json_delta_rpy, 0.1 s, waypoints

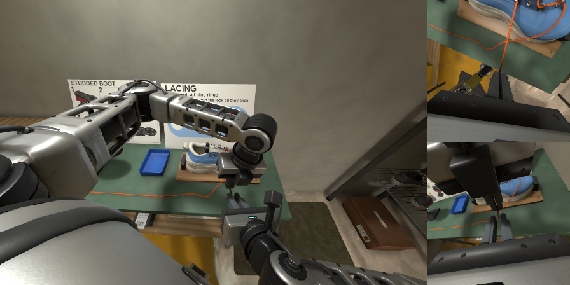R 292 74 143, 63 57 -53, 58 -80 -18, 10. L 328 101 141, -5 18 -98, 57 -80 -18, 3. Base. Head 28 45. Camera 112 38 531, 62 34 -70, 48 -88 0

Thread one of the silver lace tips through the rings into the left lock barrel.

{"right": {"position": {"x": 19.9, "y": 23.0, "z": 42.8}, "rotation": {"roll": -2.9, "pitch": 4.9, "yaw": -0.2}}, "left": {"position": {"x": 36.2, "y": 32.3, "z": 42.5}, "rotation": {"roll": -3.7, "pitch": 4.2, "yaw": -0.1}, "grip": 0.00}, "head": {"pan": -0.2, "tilt": -0.1}}
